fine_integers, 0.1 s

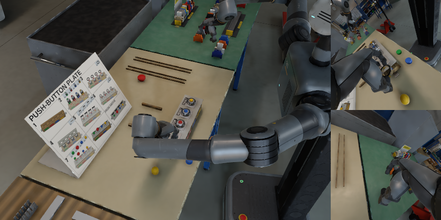R 440 -430 153, 1 -1 -100, 57 -82 1, 29, tips 17 15 108, 27 77 109, 6 44 75, -13 40 66. L 556 242 96, -1 0 -100, 38 92 0, 21, tips 17 -21 108, 26 -71 109, 6 -45 63, -14 -42 56. Base. Camera 455 949 991, 10 -70 -71, -99 -14 0
44013,-43037,15284,29913,9334,120,2855,1702,1545,10776,2677,7741,10929,560,4360,7514,-1314,4050,6631,55643,24163,9579,-6122,-30718,-24,2061,1719,-2067,10790,2614,-7065,10879,560,-4490,6345,-1350,-4225,5649,0,0,0

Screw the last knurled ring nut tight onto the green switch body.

44007,-43050,15271,29909,9334,126,2832,1647,1558,10749,2621,7751,10922,560,4326,7478,-1320,4048,6641,54968,21338,10508,-264,-31348,142,536,1821,-2675,10657,2620,-6427,10685,560,-4492,6335,-1334,-4189,5664,-6,0,1
